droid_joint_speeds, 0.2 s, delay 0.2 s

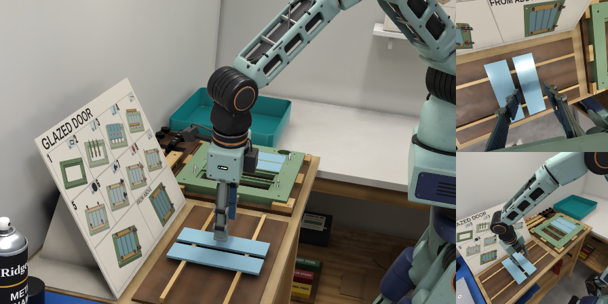R joints -45 46 -1 87 -11 56 50, 435 328 910, 1 -22 -98, 1 -98 22, 58. Torso joints 393. Base. Camera 198 1592 1534, 18 -92 -35, -97 -22 9

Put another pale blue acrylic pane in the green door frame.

[0.27, -0.08, 0.15, 0.25, 0.19, -0.37, -0.24, 0.58, 0.000, 0.000, 0.000, 0.00]
